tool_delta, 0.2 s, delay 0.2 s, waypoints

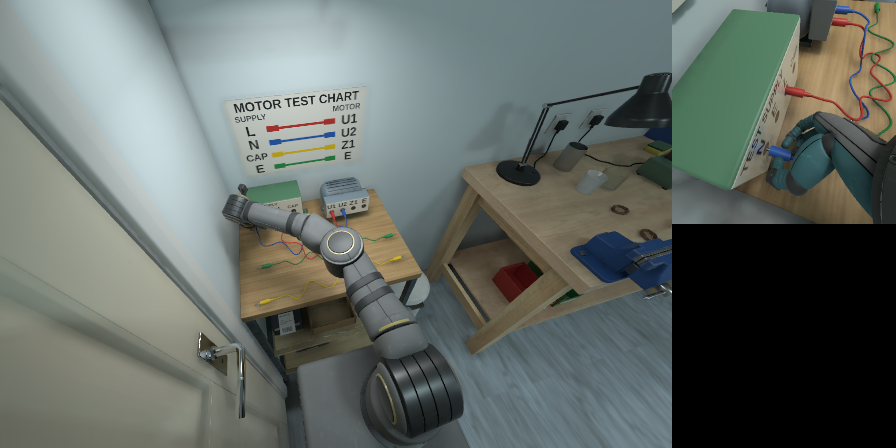R -275 639 587, -57 67 48, 80 59 14, 8, tips 15 25 90, 15 54 92, 5 36 61. Base. Head -14 48. Camera 693, 0 74 67, 100 0 0

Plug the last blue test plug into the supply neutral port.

R481494486t500500500i500500500m500501502 B500500500
